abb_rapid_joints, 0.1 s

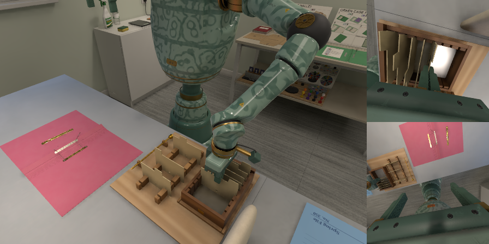R joints 128 17 -99 92 -94 111 -143, 410 -35 1269, 0 0 -100, 0 -100 0, 110. L joints 81 62 -120 85 101 -57 -46, 413 439 842, 1 0 -100, 100 5 1, 1. Torso joints 411. Base. Camera 802 623 1389, -60 -51 -62, -65 76 0
T_ROB_R: MoveAbsJ [127.6,16.6,-98.5,92.2,-93.7,110.6,-142.6], vmax, fine, tool0;
T_ROB_R: g_MoveTo 110.0;
T_ROB_L: MoveAbsJ [81.4,62.3,-119.7,85.3,101.1,-56.9,-45.7], vmax, fine, tool0;
T_ROB_L: g_MoveTo 1.4;
Set_torso [411.1];
Set_base [0.0,0.0,0.0];

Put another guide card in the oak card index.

T_ROB_L: MoveAbsJ [81.4,62.4,-119.7,85.4,101.1,-57.0,-45.7], vmax, fine, tool0;
T_ROB_L: g_MoveTo 0.0;
Set_base [0.2,0.2,0.0];
